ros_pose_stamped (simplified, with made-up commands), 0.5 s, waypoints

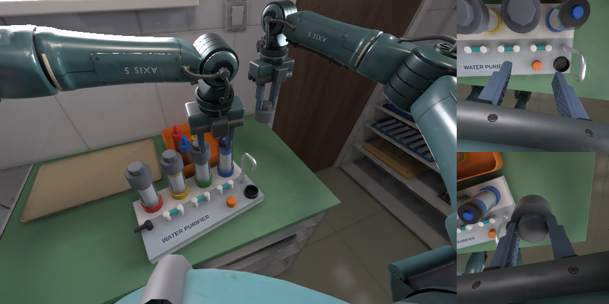R 583 -256 1077, 0 1 -100, 23 -97 -1, 36. L 461 -78 1054, 18 0 -98, 6 -100 1, 54. Base. Camera 110 -20 1360, 71 -18 -68, -25 -97 0
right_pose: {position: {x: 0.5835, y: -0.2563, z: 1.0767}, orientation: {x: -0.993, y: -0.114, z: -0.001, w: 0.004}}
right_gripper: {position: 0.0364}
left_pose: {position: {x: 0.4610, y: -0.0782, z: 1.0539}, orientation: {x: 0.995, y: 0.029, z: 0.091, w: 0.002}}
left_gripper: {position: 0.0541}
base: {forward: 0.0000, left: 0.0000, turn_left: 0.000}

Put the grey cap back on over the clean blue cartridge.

right_pose: {position: {x: 0.5634, y: -0.1436, z: 1.0517}, orientation: {x: -0.964, y: -0.267, z: 0.000, w: 0.007}}
right_gripper: {position: 0.0266}
left_pose: {position: {x: 0.3520, y: -0.0246, z: 1.0612}, orientation: {x: 0.993, y: 0.118, z: 0.029, w: -0.001}}
base: {forward: -0.0001, left: -0.0001, turn_left: 0.000}
